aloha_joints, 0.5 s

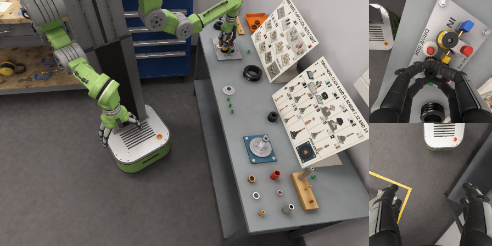R joints -6 -39 96 55 119 149 35, 430 -160 974, 0 0 -100, 0 100 0, 126, tips 18 -74 147, 18 74 147, -18 74 147, -18 -74 147. L joints 83 -1 46 63 52 -137 -122, 134 637 873, 1 0 -100, 1 100 0, 0, tips 19 5 145, 18 -6 146, -18 -4 146, -18 6 146. Torso joints 745. Base. Camera 950 -231 1761, -45 32 -83, 56 83 2
[1.453, -0.021, 0.803, 1.091, 0.913, -2.394, -2.125, 0.00, 0.019, 0.005, 0.145, 0.018, -0.006, 0.146, -0.018, -0.004, 0.146, -0.018, 0.006, 0.146, -0.101, -0.673, 1.680, 0.964, 2.085, 2.597, 0.611, 1.00, 0.018, -0.074, 0.147, 0.018, 0.074, 0.147, -0.018, 0.074, 0.147, -0.018, -0.074, 0.147, 0.745, 0.000, 0.000, 0.000]

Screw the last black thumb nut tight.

[1.451, -0.010, 0.772, 1.124, 0.923, -2.414, -2.433, 0.10, 0.018, 0.014, 0.146, 0.018, -0.015, 0.146, -0.018, -0.014, 0.146, -0.018, 0.014, 0.147, -0.101, -0.673, 1.680, 0.964, 2.085, 2.597, 0.611, 1.00, 0.018, -0.074, 0.147, 0.018, 0.074, 0.147, -0.018, 0.074, 0.147, -0.018, -0.074, 0.147, 0.745, 0.000, 0.000, 0.000]
